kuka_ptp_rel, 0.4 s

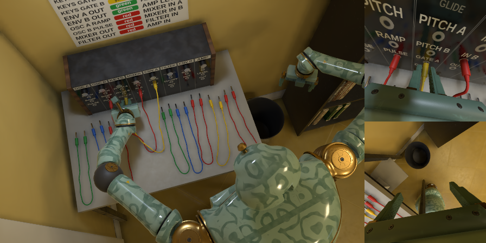R joints 107 77 -118 106 -118 86 -135, 414 -434 924, 0 -1 -100, -66 -75 1, 110. L joints 97 30 -131 70 28 -17 -80, 708 226 895, 75 -21 -63, -25 -97 2, 19. Torso joints 338. Base. Camera 20 225 2227, 34 -12 -93, -46 -89 -6

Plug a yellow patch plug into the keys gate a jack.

R: PTP_REL {A1 -0.04, A2 -0.09, A3 0.00, A4 -0.12, A5 0.06, A6 -0.04, A7 -0.03}
L: PTP_REL {A1 1.06, A2 -1.27, A3 -2.03, A4 -0.65, A5 2.43, A6 0.56, A7 -0.12}
L: GRIP(0.0)
SET_base({forward 0.3, left 0.0, turn_left -0.06})
